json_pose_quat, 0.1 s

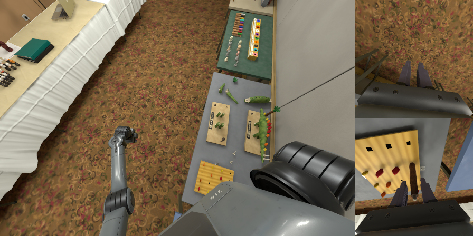R -126 -153 96, 26 23 -94, -67 74 0, 35. L 531 133 108, 1 -1 -100, 86 -50 1, 20. Base. Camera 206 -31 994, 30 -20 -93, -56 -83 0
{"right": {"position": [-0.126, -0.153, 0.096], "rotation": [0.163, -0.352, 0.920, 0.062], "gripper": 0.035}, "left": {"position": [0.531, 0.133, 0.108], "rotation": [0.004, 0.867, 0.499, 0.001], "gripper": 0.020}, "base": [0.000, 0.000, 0.000]}

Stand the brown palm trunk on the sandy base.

{"right": {"gripper": 0.000}}
